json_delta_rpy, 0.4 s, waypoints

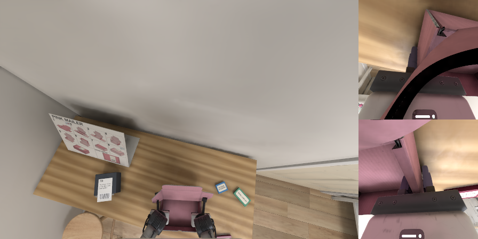R 18 -109 21, 0 0 -100, -5 -100 0, 20. L 32 99 20, 0 0 -100, -5 -100 0, 9. Base. Head 0 69. Camera 216 0 977, 36 0 -93, 0 -100 0

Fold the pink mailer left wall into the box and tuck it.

{"right": {"grip": 0.75}, "left": {"position": {"x": 0.3, "y": -0.2, "z": 1.0}, "rotation": {"roll": 0.1, "pitch": 0.0, "yaw": 0.1}, "grip": 0.52}, "base": {"forward": 0.0, "left": -0.1, "turn_left": 0.0}, "head": {"pan": -0.1, "tilt": 0.0}}
